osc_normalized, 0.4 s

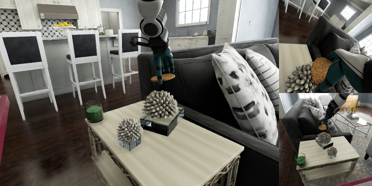R 888 98 208, 8 -9 -99, 80 60 1, 94, tips 18 -6 125, 24 106 124, 2 99 125, -15 126 112. Camera 439 -381 373, 53 78 -33, 81 -58 -5

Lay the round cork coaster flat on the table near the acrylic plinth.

[-0.030, 0.557, -0.160, -0.024, -0.027, -0.061, -0.64, 0.000, 0.000, 0.000, 0.000, 0.000, 0.000, 0.000, 0.000, 0.000, 0.000, 0.000, 0.000]
